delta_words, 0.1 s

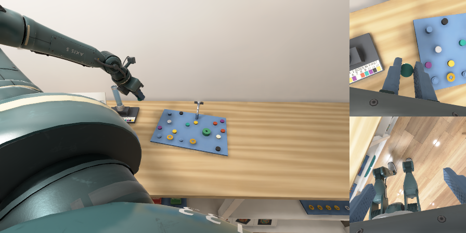R 377 159 19, 0 100 0, 69 0 -72, 110. L -159 370 551, 27 88 38, 82 -1 -57, 21. Base. Head 46 42. Camera 555, 0 67 74, 100 0 0

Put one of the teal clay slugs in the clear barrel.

R right 0 L left 51 up 19 away 16 ccw 2 close 10 B500500500 E500500
